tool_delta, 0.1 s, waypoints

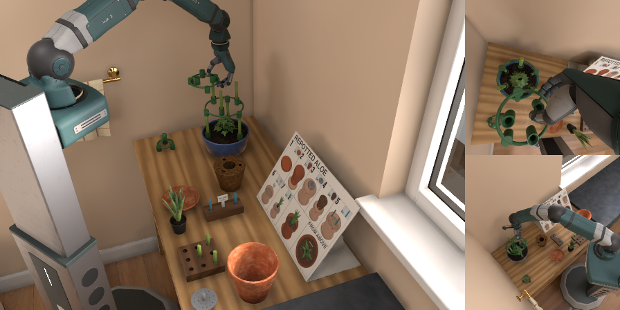R -95 801 1567, -58 80 16, 77 60 -21, 38, tips 15 19 124, 22 72 125, 4 72 125. Base. Camera 1164, -2 60 80, 100 3 0

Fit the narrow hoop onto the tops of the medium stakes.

R530515467500515519486t500506499i500495499m500497500
